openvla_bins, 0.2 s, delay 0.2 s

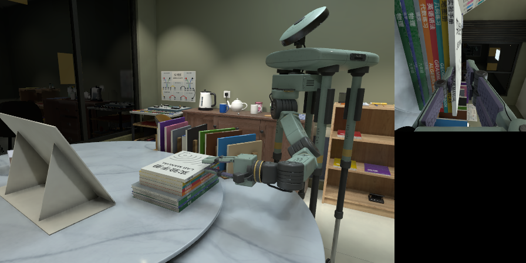R 42 109 803, -85 -4 52, -6 -98 -17, 21. Base. Camera 379, 1 -98 -21

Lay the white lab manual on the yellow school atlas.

137 125 125 127 128 126 44 128 128 128
